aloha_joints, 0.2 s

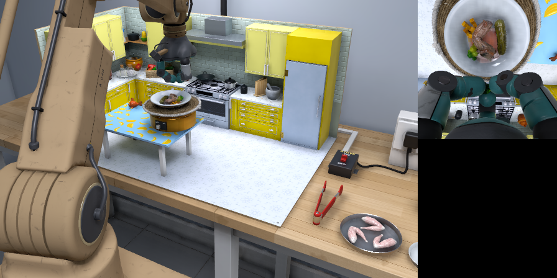R joints -20 42 109 0 90 -44, 653 225 229, 0 0 -100, 45 89 0, 8, tips 0 -14 108, 12 7 111, -13 7 110. Torso joints 93. Camera -233 -393 615, 76 45 -47, 50 -87 -2
[-0.346, 0.736, 1.909, -0.002, 1.571, -0.760, 0.06, 0.000, -0.014, 0.108, 0.012, 0.007, 0.111, -0.013, 0.007, 0.110, 0.093]

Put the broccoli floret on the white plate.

[-0.346, 0.742, 1.922, 0.002, 1.571, -0.772, 0.00, 0.000, -0.012, 0.107, 0.009, 0.005, 0.108, -0.009, 0.005, 0.107, 0.093]
